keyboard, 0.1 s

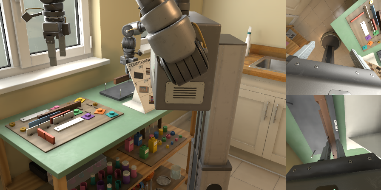R -77 553 1655, 0 100 -1, 79 0 -61, 17. L -280 241 896, 0 100 0, -2 0 100, 110. Base. Camera 693, 1 38 92, 100 -2 0

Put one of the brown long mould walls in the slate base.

R> d6 f5 w6 x17
